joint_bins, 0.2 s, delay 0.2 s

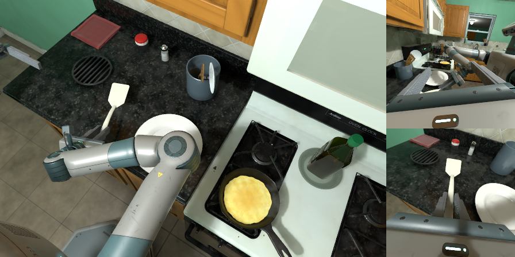R joints 96 2 -99 132 -140 98 110, 507 126 83, 73 28 -62, 35 -94 -1, 23. L joints 39 44 19 112 -48 90 -8, 452 301 337, 7 -100 -7, -96 -8 25, 128. Torso joints 666. Camera 296 -373 930, 41 23 -88, 51 -86 2

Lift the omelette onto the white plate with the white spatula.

149 136 140 113 183 124 136 1 128 128 128 128 128 128 128 255 128
